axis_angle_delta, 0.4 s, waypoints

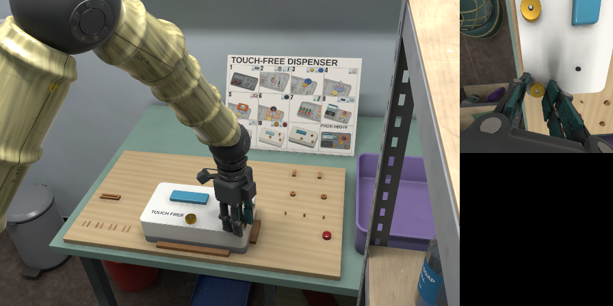R 492 -649 114, 0 -1 -100, 86 -52 1, 34. Base. Camera -252 -736 866, 80 10 -59, 6 -99 -8

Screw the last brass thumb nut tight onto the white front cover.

position: 0.0 0.1 0.0; rotation: 0.00 0.01 1.00 15.4; gripper: 0.8
base: 0.0 0.0 0.0
